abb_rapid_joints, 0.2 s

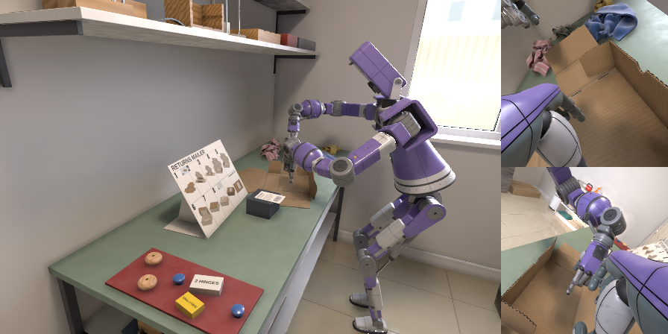R joints 110 51 -85 86 126 -67 -64, 519 -146 981, -1 14 -99, -1 99 14, 30, tips 16 15 107, 16 78 107, 6 44 74, -10 40 66. L joints 75 28 -52 88 75 -72 -39, 516 29 853, 0 0 -100, -15 99 0, 61, tips 15 8 123, 17 -92 127, 6 -44 75, -10 -40 66. Torso joints 422. Base. Camera 430 1452 1410, 20 -92 -34, -98 -22 2
T_ROB_R: MoveAbsJ [110.1,51.2,-84.7,86.5,125.6,-66.6,-64.4], vmax, fine, tool0;
T_ROB_R: g_MoveTo 30.5;
T_ROB_R: Set_thumb [16.0,15.4,107.1];
T_ROB_R: Set_index [15.9,78.2,107.3];
T_ROB_R: Set_middle [6.0,43.5,74.3];
T_ROB_R: Set_ring [-10.1,40.1,65.7];
T_ROB_L: MoveAbsJ [75.1,27.7,-51.7,88.4,74.9,-72.1,-38.7], vmax, fine, tool0;
T_ROB_L: g_MoveTo 60.8;
T_ROB_L: Set_thumb [14.9,7.9,123.3];
T_ROB_L: Set_index [16.6,-91.8,127.2];
T_ROB_L: Set_middle [6.1,-44.0,74.6];
T_ROB_L: Set_ring [-9.8,-40.2,65.9];
Set_torso [422.1];
Set_base [0.0,0.0,0.0];

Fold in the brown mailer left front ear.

T_ROB_R: MoveAbsJ [109.4,48.2,-86.3,89.0,121.3,-62.9,-59.7], vmax, fine, tool0;
T_ROB_R: g_MoveTo 42.9;
T_ROB_R: Set_thumb [14.9,5.7,120.3];
T_ROB_R: Set_index [14.8,89.5,122.7];
T_ROB_R: Set_middle [6.0,43.5,73.7];
T_ROB_R: Set_ring [-10.1,39.8,64.9];
T_ROB_L: MoveAbsJ [72.4,34.8,-49.0,100.4,72.6,-72.4,-26.4], vmax, fine, tool0;
T_ROB_L: g_MoveTo 70.4;
T_ROB_L: Set_thumb [14.7,11.3,123.2];
T_ROB_L: Set_index [15.0,-104.5,124.0];
T_ROB_L: Set_ring [-9.8,-40.2,65.8];
Set_base [-0.2,0.2,0.0];
